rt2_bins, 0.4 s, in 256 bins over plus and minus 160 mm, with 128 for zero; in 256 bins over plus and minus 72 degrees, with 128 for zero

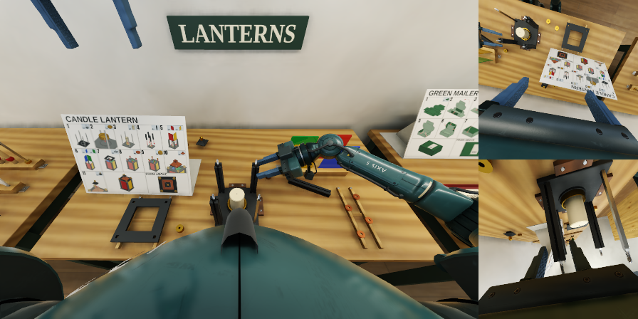R 430 -69 154, 1 87 -50, -100 2 0, 43. L 462 251 492, 0 0 -100, 0 100 0, 110. Base. Head 0 49. Camera 108 0 566, 66 0 -75, 0 -100 0

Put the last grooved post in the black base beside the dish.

0 124 77 140 112 128 152 156 128 128 128 128 128 128 0 128 128 128 128 128
